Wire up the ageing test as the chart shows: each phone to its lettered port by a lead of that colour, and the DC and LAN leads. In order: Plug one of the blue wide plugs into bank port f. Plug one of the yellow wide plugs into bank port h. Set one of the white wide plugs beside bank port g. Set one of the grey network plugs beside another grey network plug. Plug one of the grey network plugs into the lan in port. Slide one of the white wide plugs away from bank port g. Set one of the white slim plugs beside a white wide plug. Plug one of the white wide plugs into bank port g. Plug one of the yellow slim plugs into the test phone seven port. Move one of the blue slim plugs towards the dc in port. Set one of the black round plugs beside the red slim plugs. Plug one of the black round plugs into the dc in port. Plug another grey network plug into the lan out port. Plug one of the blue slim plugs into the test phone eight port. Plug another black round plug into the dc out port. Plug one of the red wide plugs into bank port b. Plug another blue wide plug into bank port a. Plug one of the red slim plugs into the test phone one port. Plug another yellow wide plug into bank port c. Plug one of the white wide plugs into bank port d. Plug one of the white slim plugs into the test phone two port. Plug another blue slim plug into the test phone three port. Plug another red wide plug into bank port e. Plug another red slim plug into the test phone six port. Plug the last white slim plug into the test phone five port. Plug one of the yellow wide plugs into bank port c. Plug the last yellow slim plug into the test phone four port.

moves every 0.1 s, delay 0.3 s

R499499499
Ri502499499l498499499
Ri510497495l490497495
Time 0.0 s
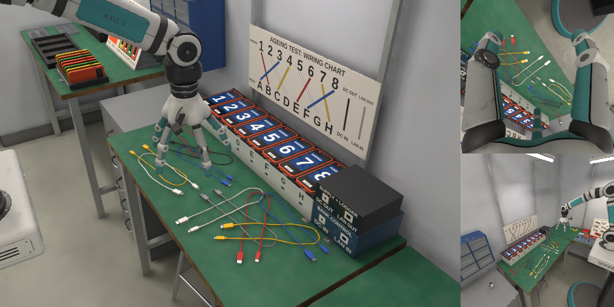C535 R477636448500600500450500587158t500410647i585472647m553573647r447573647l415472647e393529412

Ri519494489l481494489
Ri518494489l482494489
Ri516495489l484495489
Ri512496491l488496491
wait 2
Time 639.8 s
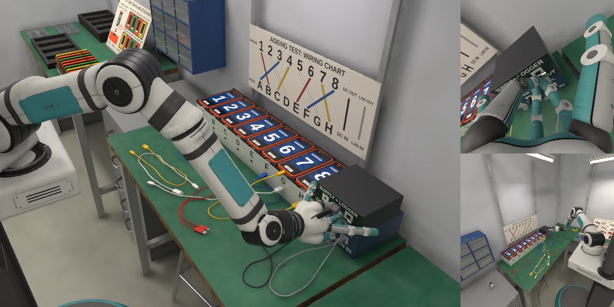C535 R568681439580534549471594482000t500496646i602467638m506507648r493507648l397466638e455581426

R489496494491498505500t500499499i505499497m497498497r503498497l496499497
R487495493487495505500t500496500i508497494m498499498r502499498l496499496
R489494493483492501500t500492501i510497492m501503499r500503499l495498496
R491495494479489497500t500496501m499501499r501501499
R493496495476485493500t500495500m501504499r499504499
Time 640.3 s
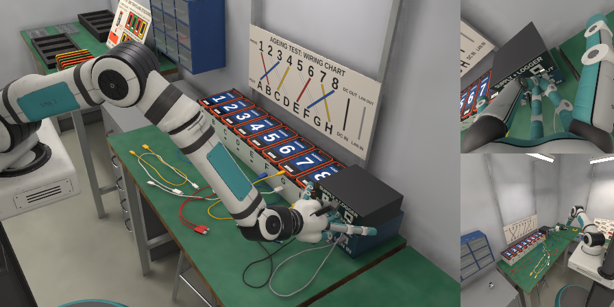C535 R565680438577541548467591474000t500496646i603467637m506507648r493507648l394466636e453577426

R494497495474483491500t500498500m500502500r500502500l496499497
R496498496474482490500t500495500m502505500r498504500l496499496
R498498498474482489500t500497500m501502500r499502500l496499496
R500501500475481487500t500495500m503504500r498504500
R503504501476481487500t500498500m501501500r499502500
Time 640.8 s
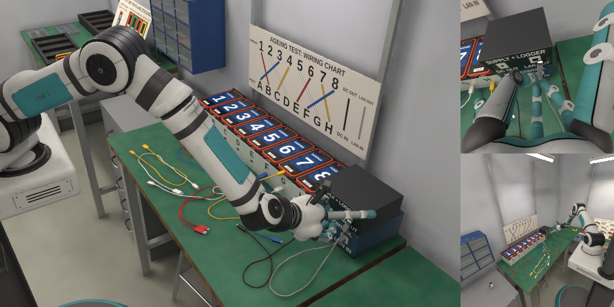C535 R561679434571555545484574435009t500488646i613464629m507510647r492510647l391464633e450571427

R506506502476481487500t500496500m503504500r497504500
R507505503477481487500t500498500m501502500r498502500
R506506503478481487500t500495500m503504500r497504500
R505505502481483488500t500498500m501502500r499502500
R503503502486488492500t500495500m503504500r497504500
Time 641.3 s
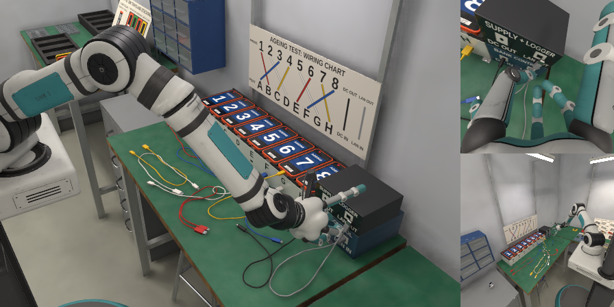C535 R562681434568559542525535410018t500483647i613464629m510514647r490514646l387463629e450571427

R502501502492493495500t500496500m503504500r497504500
hold
R499499500499499499500
hold
hold
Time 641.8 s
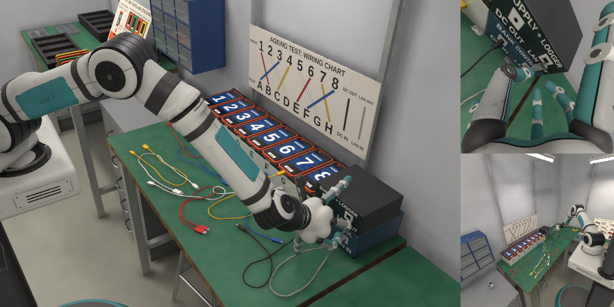C535 R566684435568560542552501415030t500477646i613464629m513519646r487519646l387463629e452575428

hold
R491496496m500499500
R482493491500501501500t500504499i499500501m498497499r502497499l502501502
R477493487502505506500t500501500i499500500m499499500r500499500l500500501
R477497487505509511500t500501500m499499500r500499500
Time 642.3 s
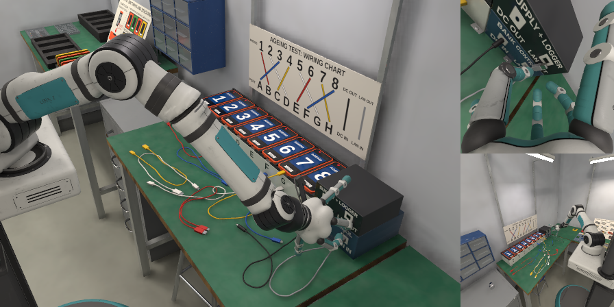C535 R566684435568560542553500415034t500475646i613464629m515520647r485520646l387463629e452575428

R480503490507514516500t500503499i499500501m498497499r502497499l503501502
R484508493508517520500t500501500i503499497m499499500r501498500l501500500
R487509495508519521500t500502499i503499497m499498499
R487510494508520520500t500499501i503499497m501501501r499501501l496498496
R487509493507520519500r500501500
